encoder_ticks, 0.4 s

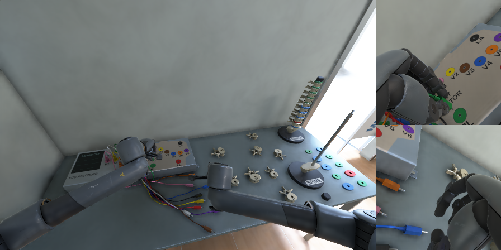R joints 39 46 -71 112 14 -77 89, 536 -89 57, 0 -1 -100, 99 -15 0, 8, tips 17 29 108, 25 64 109, 6 44 75, -13 40 67. L joints 27 51 -45 112 17 -66 61, 606 181 126, 12 1 -99, -99 0 -12, 2, tips 17 -38 123, 24 -58 125, 6 -56 125, -14 -43 57. Torso joints 619. Base. Camera 137 3 668, 79 2 -61, 3 -100 0
2495,2573,1240,3324,2204,1167,3061,8,17,29,108,25,64,109,6,44,75,-13,40,67,2356,2625,1534,3320,2238,1296,2739,2,17,-38,123,24,-58,125,6,-56,125,-14,-43,57,619,0,0,2048

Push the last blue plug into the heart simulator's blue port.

2490,2570,1236,3314,2197,1178,3063,7,17,30,108,25,63,109,6,44,76,-13,40,67,2352,2621,1529,3310,2231,1306,2738,0,20,-61,113,23,-45,120,6,-44,118,-13,-43,57,619,0,0,2048
